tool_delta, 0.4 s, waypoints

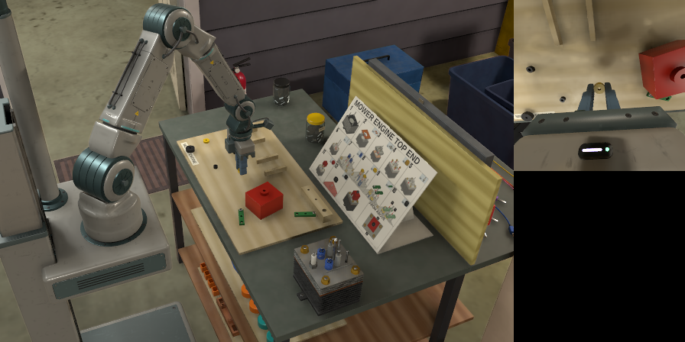R -47 1145 1453, 0 100 0, 39 0 -92, 20. Base. Camera 1926, 0 62 78, 100 0 0

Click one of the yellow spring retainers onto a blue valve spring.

R511642432500500511480 B500500500
